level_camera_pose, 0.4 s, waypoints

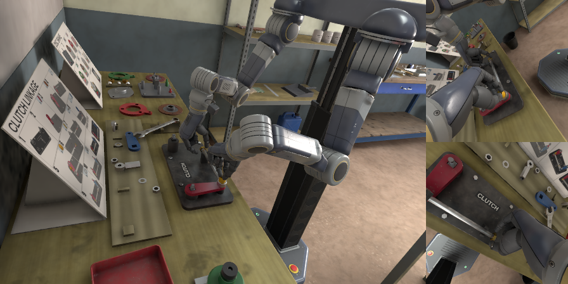R 30 484 756, 50 85 18, -80 53 -30, 13, tips 15 27 124, 15 67 126, 6 43 72, -10 41 64, -21 39 58. L 101 457 588, -1 100 2, 35 2 -94, 0, tips 15 -41 123, 24 -55 126, 6 -53 122, -10 -41 60, -22 -41 54. Base. Camera 527, 8 51 85, 99 -15 0
R508621439550585518420553470013t500500500i500500500m500500500r500500500l500500500 L525614397499600502535502406000t500500500i500500500m500500500r500500500l500500500 B500500500

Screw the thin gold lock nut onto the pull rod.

R508621439511599504407511465014t500501500i500499499m500500502r500499502l500500501 L525616397498600502536503407000t501497500i499504499m500497503
